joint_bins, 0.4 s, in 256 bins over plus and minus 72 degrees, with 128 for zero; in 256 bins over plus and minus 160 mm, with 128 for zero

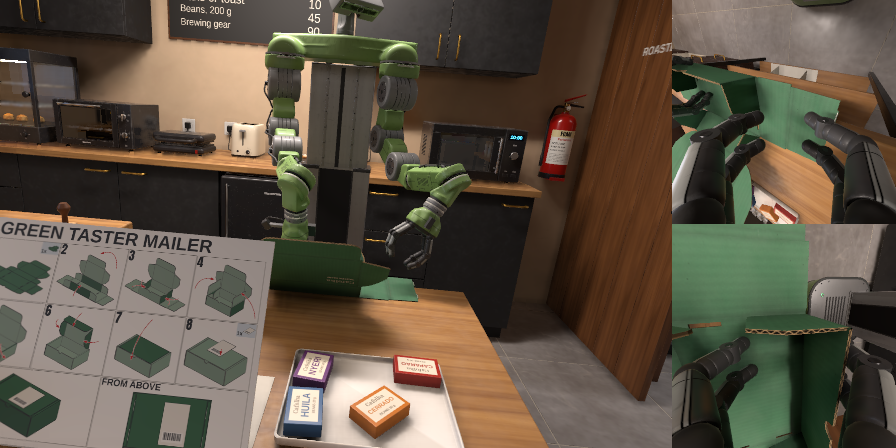R joints -15 18 44 27 49 -129 -118, 524 -63 807, -24 -1 -97, -97 0 24, 75, tips 19 -45 146, 18 46 146, -18 46 146, -18 -40 146. L joints 21 -15 67 48 72 -120 -60, 519 225 857, 19 -48 -86, -4 87 -50, 44, tips 19 30 147, 18 -30 146, -18 -30 147, -18 30 147. Torso joints 711. Base. Camera 1579 86 1243, -96 -4 -28, -6 100 8

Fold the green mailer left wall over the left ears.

128 128 128 128 128 128 128 154 128 128 128 128 128 128 128 128 128 128 128 128 148 146 112 108 136 120 116 89 128 128 128 128 128 128 128 128 128 128 128 128 128 128 128 128
